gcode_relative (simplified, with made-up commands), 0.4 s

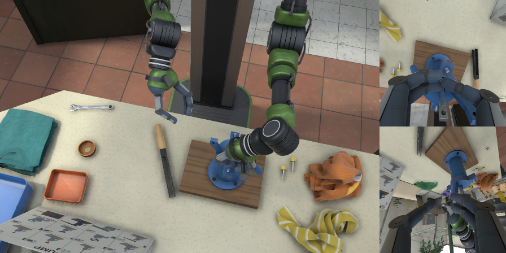R 517 -53 325, 48 53 -71, -74 67 0, 30, tips 0 -24 146, 12 23 147, -12 23 146. L 615 129 239, 1 -8 -100, 10 -99 8, 0, tips 0 7 128, 12 -9 131, -12 -8 131. Camera 1038 64 1277, -45 -8 -89, -18 98 1

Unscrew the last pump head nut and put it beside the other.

T1 G91 G1 X-0.1 Y0.4 Z0.0 A0.0 B0.0 C0.0 S30.1
T2 G91 G1 X-56.9 Y43.2 Z5.6 A0.0 B0.1 C12.9 S0.2
